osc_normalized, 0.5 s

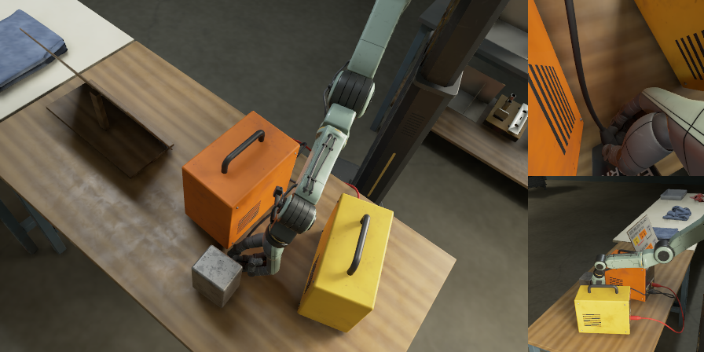R 182 710 67, 74 35 -57, -60 -4 -80, 14, tips 25 42 147, 31 76 151, 9 73 150, -13 52 67. Base. Camera 49 1135 1118, 14 -55 -83, -91 -40 12

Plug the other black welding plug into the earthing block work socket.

[0.011, 0.022, 0.006, 0.000, 0.000, 0.000, 1.00, 0.000, 0.000, 0.000, 0.000, 0.000, 0.000, 0.000, 0.000, 0.000, 0.000, 0.000, 0.000, 0.000, 0.000, 0.000]
